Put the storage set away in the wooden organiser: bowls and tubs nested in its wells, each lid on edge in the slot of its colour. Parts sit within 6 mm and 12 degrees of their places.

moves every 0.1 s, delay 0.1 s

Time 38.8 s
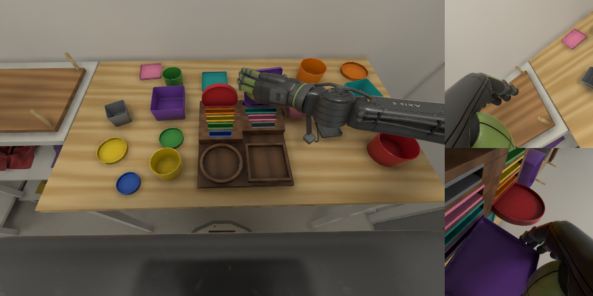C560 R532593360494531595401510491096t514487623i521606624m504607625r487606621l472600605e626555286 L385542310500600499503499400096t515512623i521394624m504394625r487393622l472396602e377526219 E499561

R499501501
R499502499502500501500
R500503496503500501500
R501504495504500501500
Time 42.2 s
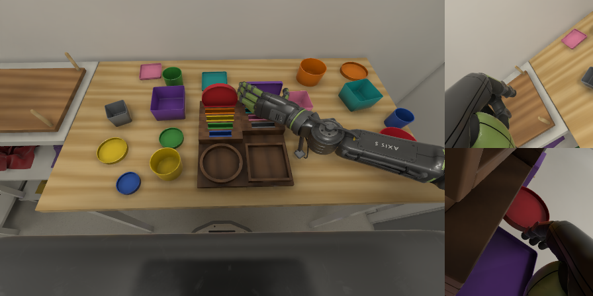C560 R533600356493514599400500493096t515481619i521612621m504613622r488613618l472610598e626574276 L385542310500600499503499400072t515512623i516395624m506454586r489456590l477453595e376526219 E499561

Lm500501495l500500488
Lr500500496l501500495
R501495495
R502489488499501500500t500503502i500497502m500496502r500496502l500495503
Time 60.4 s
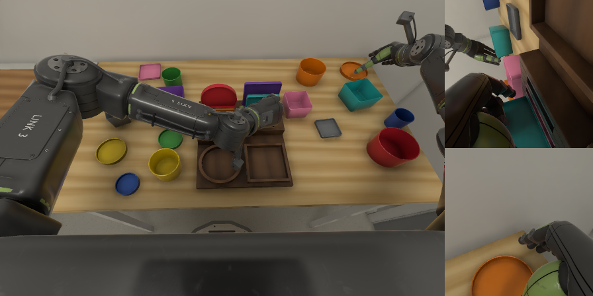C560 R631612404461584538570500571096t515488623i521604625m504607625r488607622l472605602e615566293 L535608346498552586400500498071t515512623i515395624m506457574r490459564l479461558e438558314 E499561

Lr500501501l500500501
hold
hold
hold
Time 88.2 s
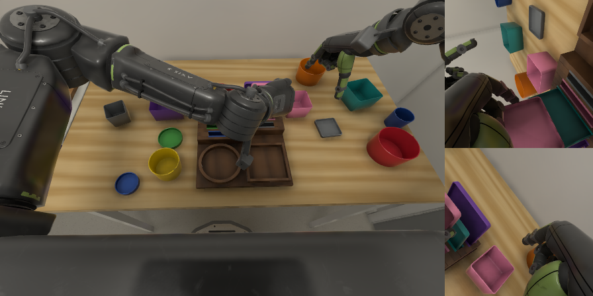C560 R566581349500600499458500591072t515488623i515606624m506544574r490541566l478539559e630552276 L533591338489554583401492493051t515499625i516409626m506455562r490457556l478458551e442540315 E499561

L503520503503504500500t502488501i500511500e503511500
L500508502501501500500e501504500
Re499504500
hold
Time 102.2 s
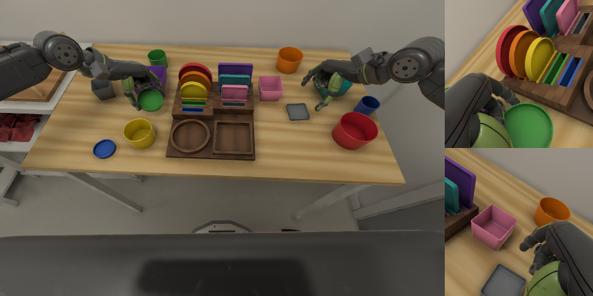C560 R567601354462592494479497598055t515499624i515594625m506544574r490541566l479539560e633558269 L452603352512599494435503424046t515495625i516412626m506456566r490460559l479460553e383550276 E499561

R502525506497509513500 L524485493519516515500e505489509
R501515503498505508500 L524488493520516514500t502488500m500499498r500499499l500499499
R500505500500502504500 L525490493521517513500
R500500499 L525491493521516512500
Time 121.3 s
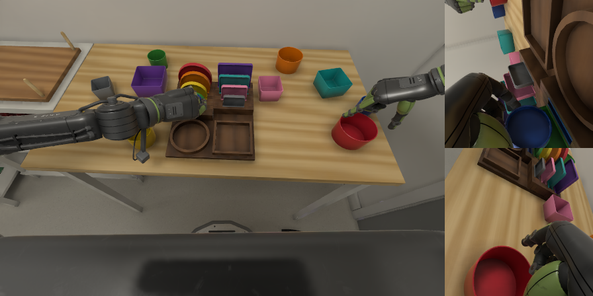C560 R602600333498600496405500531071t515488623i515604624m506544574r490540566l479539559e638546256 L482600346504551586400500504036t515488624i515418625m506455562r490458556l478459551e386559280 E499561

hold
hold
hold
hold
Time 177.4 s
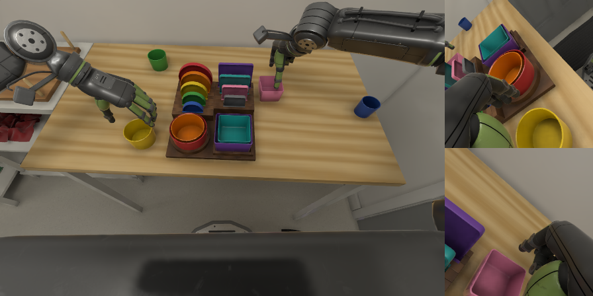C560 R543599376498600500496500600058t516496625i515594627m506543574r490540566l479539559e607536304 L445599327501600500400501507093t515507624i521398625m504399625r488398621l472399604e380556269 E499561

hold
hold
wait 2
R499499499
hold
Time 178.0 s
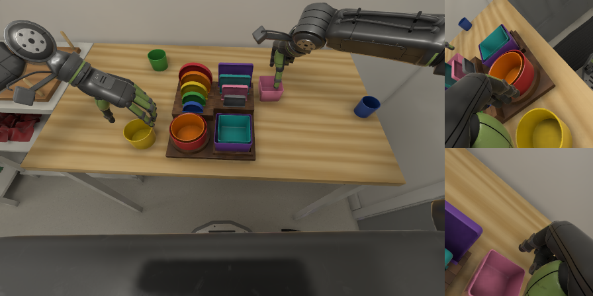C560 R543599376499600501497499600058t516496625i515594627m506543574r490540566l479539559e606536305 L445599327501600500400501507093t515507624i521398625m504399625r488398621l472399604e380556269 E499561

hold
hold
R501503498
R502509499
R502515499
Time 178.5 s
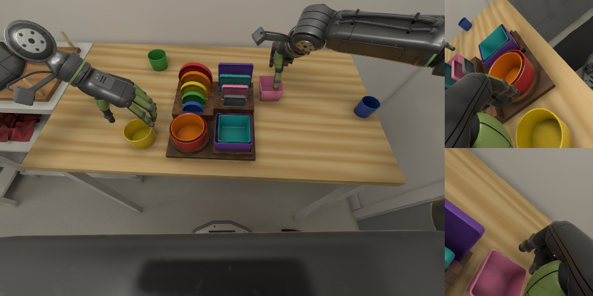C560 R543600376499600501497499600058t516496625i515594627m506543574r490540566l479539559e606537305 L445599327501600500400501507093t515507624i521398625m504399625r488398621l472399604e380556270 E499561

R501518499
R501516499500499500500
R501511499t500505500i500502499
R501506499t500511500i500496499
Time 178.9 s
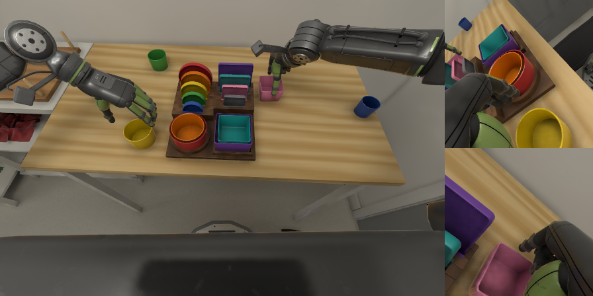C560 R543608376499600500496500600058t516496625i515594627m506543574r490540566l479539559e606540305 L445599327501600500400501507093t515507624i521398625m504399625r488398621l472399604e380556269 E499561

Rt499511500
R500500499t499510500
Rt499500500i500505499
Rt501505500i500496501m500500498r500501499l500501499
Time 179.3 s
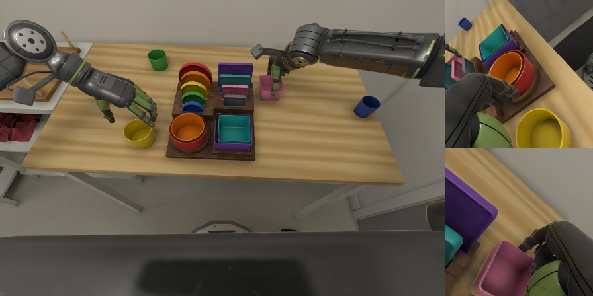C560 R543609376499600500496500600047t515506625i515592626m506543574r490540566l479539559e606542306 L445599327501600500400501507093t515507624i521398625m504399625r488398621l472399604e380556270 E499561

Rt501511500i500487502m500500497r500500497l501500497
R501498499t501518499i501483501m500500497l501501497
R500492498m500500497r500500497
R500484494m500500497r500500497l501501498
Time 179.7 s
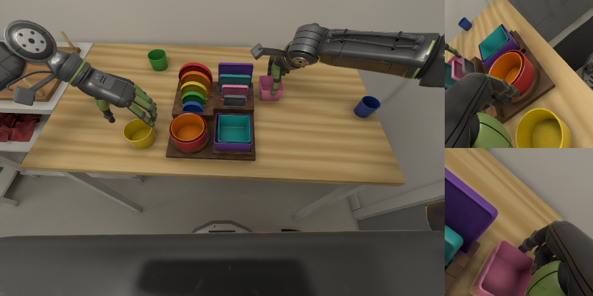C560 R543609376499600500496500600045t515507625i515591627m506543572r490540563l479539557e606541305 L445599327501600500400501507093t515507624i521398625m504399625r488398621l472399604e380556269 E499561

R497473483500501500500i500486500m500500497l500500498e505484495
R493466471m500500497r500500497l500500498
R489466458m500500497l500500498
R486469450500501500500m500500497r500501497l500501498
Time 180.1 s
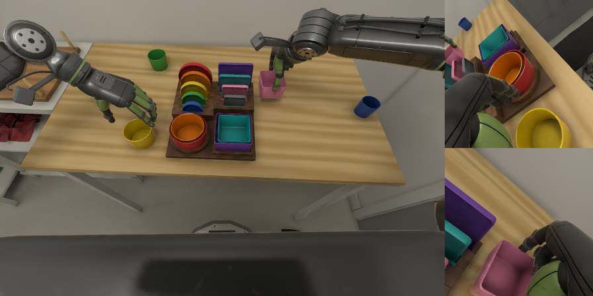C560 R541597367499600501497499600045t515508625i515591626m506543568r490540560l479540554e609536303 L445599327501600500400501507093t515507624i521398625m504399625r488398621l472399604e380556269 E499561

R480473447e500482496
R472478449499502499500m500500497l500501498
R463485452499502499500m500501498r499501498
R457492456499502500500
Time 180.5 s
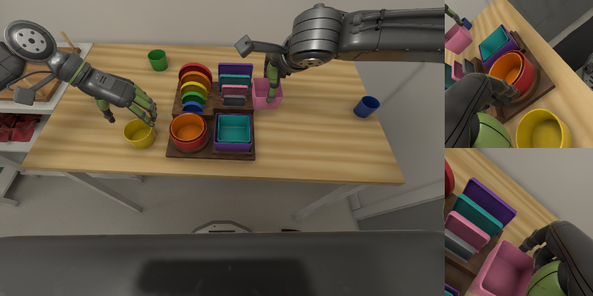C560 R532587346499600501499499600045t515508625i515591626m506543564r490541557l478541552e609529302 L445599327500600500400501507093t515507624i521398625m504399625r488398621l472399604e380556270 E499561

R457499460499502500500
R462504465499502500500t500516499m500501499r500502499l500501499e457492521
R473505474e466496515
R484504483500501500500e477499509
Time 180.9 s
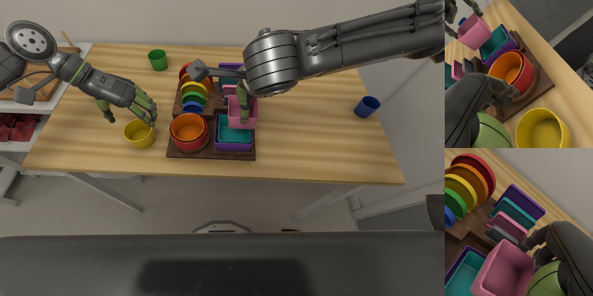C560 R515587329499600500502500600045t515508625i515591626m506545563r490542556l478542551e593525310 L445600327501600500400501507093t515507624i521398625m504399625r488398621l472399604e381556270 E499561

R493502492
R499500497
hold
hold
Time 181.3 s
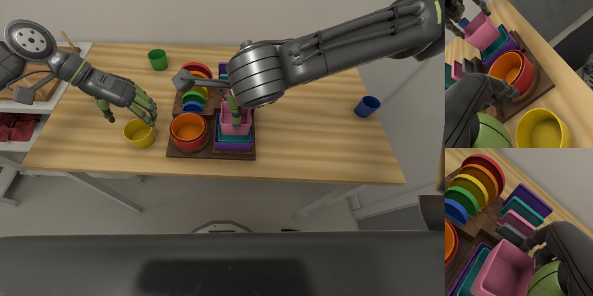C560 R512588326500600500503500600045t515508625i515591626m506545563r490543555l478542550e587524313 L445599327501600500400501507093t515507624i521398625m504399625r488398621l472399604e381556270 E499561

hold
hold
R501505500
R501513500
R501524499
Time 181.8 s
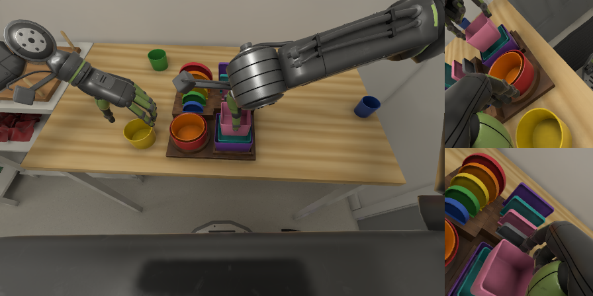C560 R512590327499600500503500600045t514508625i515591626m506545563r490543555l478542550e587525313 L445599327501600500400501507093t515507624i521398625m504399625r488398621l472399604e381556270 E499561

R501530499
R501526499
R501516499t501512500i501489501
R501507499t500504500i500496500
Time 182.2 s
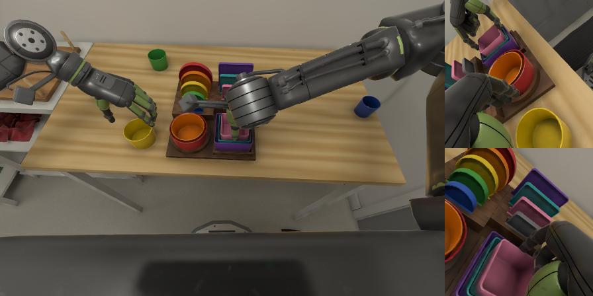C560 R512601327500600500503500600045t514508625i515591626m506545563r490543555l478542550e586532315 L445599327501600500400501507093t515507624i521398625m504399625r488398621l472399604e381556270 E499561

Rt500499500i500501500
Rt500497500i500503500
Rt500496500i500503500
hold
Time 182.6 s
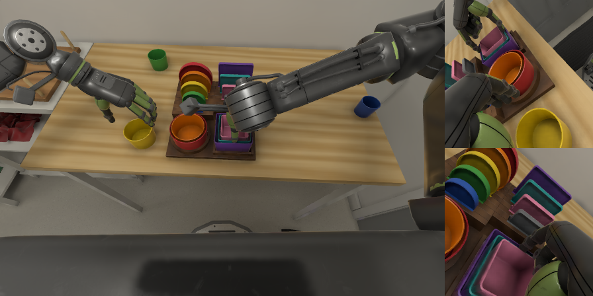C560 R512602327499600500503500600049t514506625i515594626m506545563r490543555l478542550e586534315 L445599327501600500400501507093t515507624i521398625m504399625r488398621l472399604e381556270 E499561

Rt500494500m500499504r500499502l500499501
Rt500494500i500499500m500498507r500498506l501498505
Ri500500499m500498507r500498505l500498504
Rm500500506r500497504l501498506
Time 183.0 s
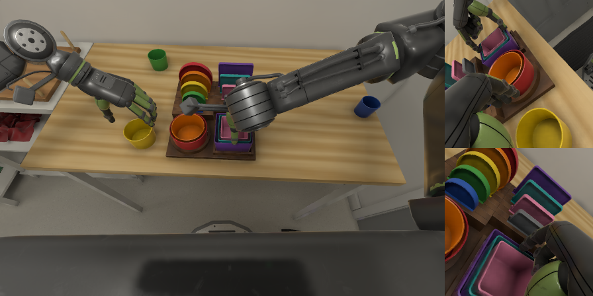C560 R512602327499600500503500600055t514499625i515595626m506543568r490542559l478541553e586534315 L445599327501600500400501507093t515507624i521398625m504399625r488398621l472399604e381556270 E499561

Rm500500505r500498504l500500503
Ri500501500l500500503
Rm500500502l500500502
Rt501500500r500500502l501499502
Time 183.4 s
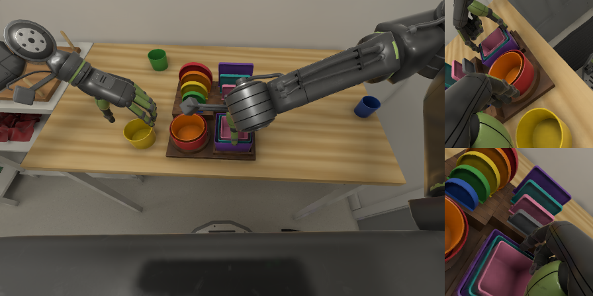C560 R512602327499600500503500600057t514498625i515596625m506543574r490539564l478540558e586534315 L445599327501600500400501507093t515507624i521398625m504399625r488398621l472399604e381556270 E499561

Rl501500501
Rr500501501l501500501
Rr500501501
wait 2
Lt500501500m500501500
Li498499500m500516498r500508501l500502501
Lt499503500i496497499m500541485r500535494l502521506
Lt500504499i495497498m502553462r501555472l506549497
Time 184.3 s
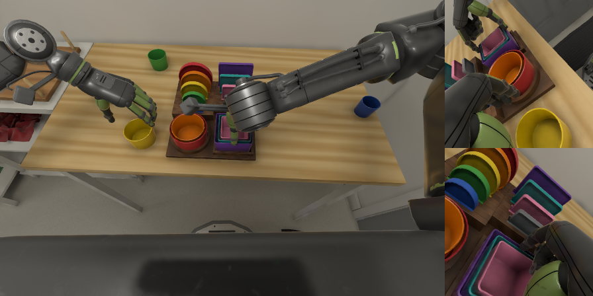C560 R512602327499600500503500600057t515498625i515596625m506543574r490540566l479539560e586534315 L445599327501600500400501507092t515508624i521398625m504403625r488400622l472399604e381556270 E499561

Li496497499m502538455r502550448l507559470
Lm502517465r502527455l505539452
Ll502514462
Ll500500484
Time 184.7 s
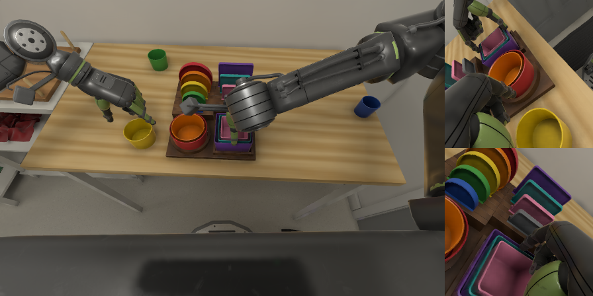C560 R512602327499600500503500600057t515498625i515596625m506543574r490540566l479539560e586534315 L445599327501600500400501507071t515512623i515395624m506455580r490460576l479462580e381556270 E499561

Lr500500498l501500497
Lr500500498l501500498
Lr500500498
Lr500500498l500500498
hold
Lr500499499l500500499
Lr500499499
Ll500499499
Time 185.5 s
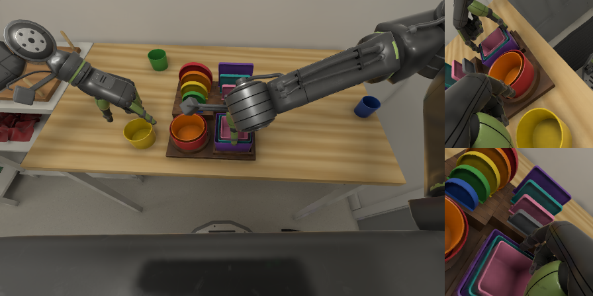C560 R512602327499600500503500600057t515498625i515596625m506543574r490540566l479539560e586534315 L445599327501600500400501507071t515512623i515394624m506456575r490460566l479461560e381556270 E499561

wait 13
L501504499t500496501i500505501
L500510500
L500516500i500503501
L500518500
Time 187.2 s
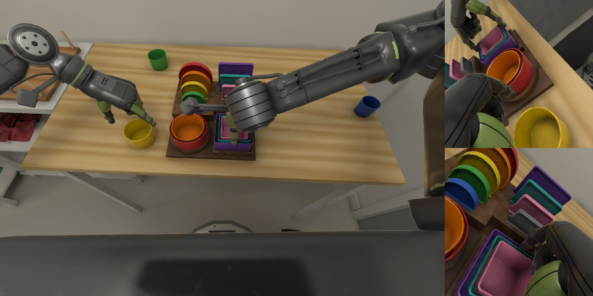C560 R512602327499600500503500600057t515498625i515596625m506543574r490540566l479539560e586534315 L445602328501600500400501507067t515509624i515398625m506456575r490460566l479461560e381557270 E499561

L501516500
L501511500t500492501i500508501
L501506499t500486500i500514500
L501503499t500487500i500513500
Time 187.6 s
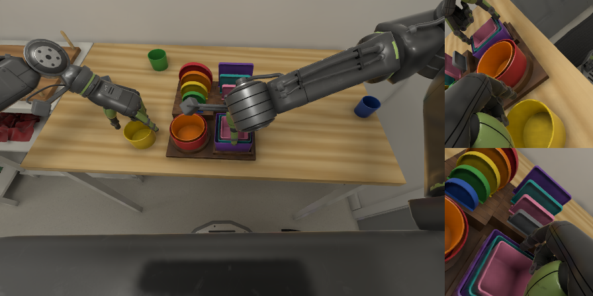C560 R512602327499600500503500600057t515498625i515596625m506543574r490540566l479539560e586534315 L445609328501600500400501507063t515507624i515400625m506456575r490460566l479461560e381559270 E499561

Lt500491500i500509500
L501499499t500497501i500504501m500500499r500500499l500500499
Lt500490502i500511502m500500497r500500497l500500497
Lt500484501i501516501l501500497
